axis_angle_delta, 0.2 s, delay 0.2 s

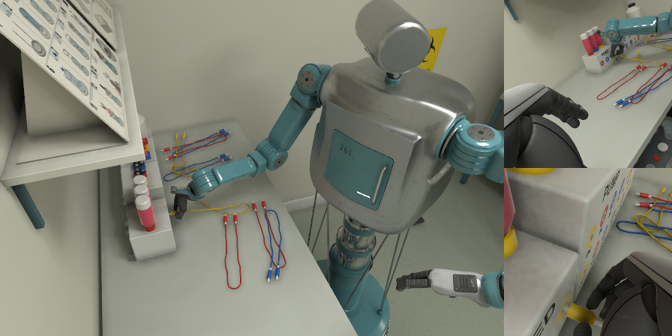R 514 -420 47, 50 -1 -86, -38 -90 -21, 9, tips 17 30 106, 18 64 108, 6 43 73. L 292 327 250, -18 -34 -92, -64 75 -15, 96, tips 15 12 123, 21 -106 124, 4 -106 125. Base. Camera 884 410 978, -51 -58 -64, -75 66 0

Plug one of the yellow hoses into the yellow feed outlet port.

right position: 0.1 0.2 -0.1; gripper: 0.1; thumb: 0.1 0.5 0.0; index: 0.0 -0.7 0.0; middle: 0.0 0.0 0.1
left position: 0.0 0.0 0.0
base: 0.0 0.0 0.0
